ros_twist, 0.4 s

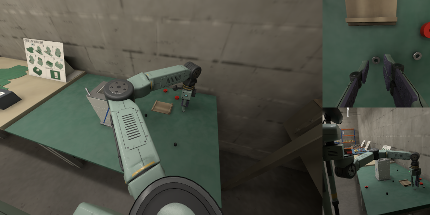R 780 30 48, 0 0 -100, 100 -3 0, 30. Base. Camera 234 23 572, 67 20 -71, 28 -96 0

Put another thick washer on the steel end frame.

twist: {linear: {x: -0.002, y: -0.002, z: -0.047}, angular: {x: 0.00, y: 0.00, z: 0.00}}
gripper: {position: 0.030}
cmd_vel: {linear: {x: 0.000, y: 0.000}, angular: {z: 0.000}}
